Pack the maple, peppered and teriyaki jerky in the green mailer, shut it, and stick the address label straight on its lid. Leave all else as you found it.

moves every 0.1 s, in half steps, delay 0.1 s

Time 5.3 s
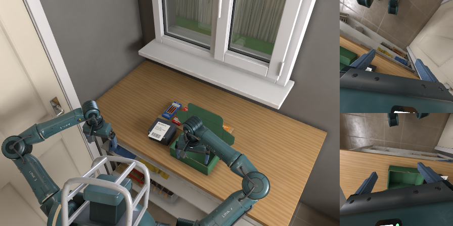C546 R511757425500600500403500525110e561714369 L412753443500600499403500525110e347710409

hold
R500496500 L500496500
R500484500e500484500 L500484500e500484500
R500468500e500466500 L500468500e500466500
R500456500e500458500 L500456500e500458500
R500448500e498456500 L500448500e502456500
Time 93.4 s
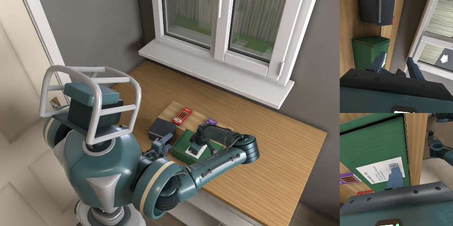C546 R515794459479597515444500417007e554699395 L487775465553526580514404522059e398760467

R519428488500500500540e516454469
R533438477500500500540e520458457
R548450467500500500535e522472448
R561458461e525480435
R565464457e523488431
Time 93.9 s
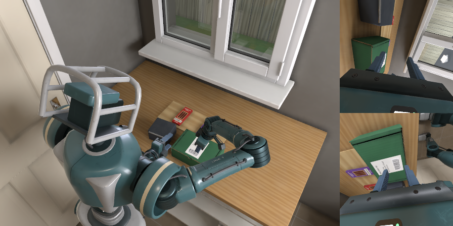C546 R526777452479597515444501417052e560689381 L487775465553526580514404522059e398760467

R560466460e517488437
R534478476
hold
R501500502
hold
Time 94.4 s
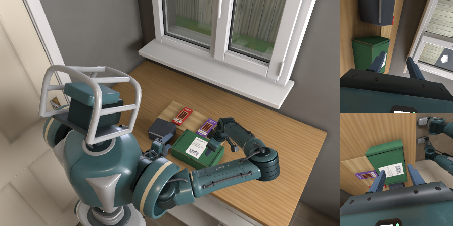C546 R534772447478596515444500417060e562687372 L487775465553526580514404522059e398760467

hold
hold
hold
hold
hold
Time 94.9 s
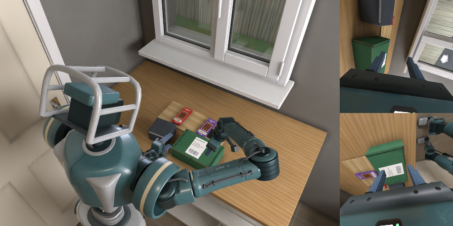C546 R534772447479597515444500417060e562688373 L487775465553526580514404522059e398760467

hold
hold
hold
hold
hold
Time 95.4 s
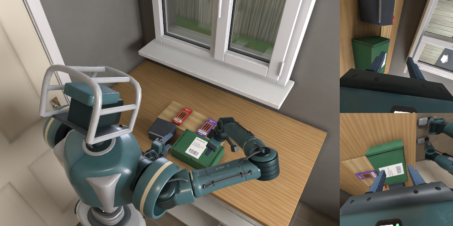C546 R534772447479597515444500417060e562688373 L487775465553526580514404522059e398760467

done
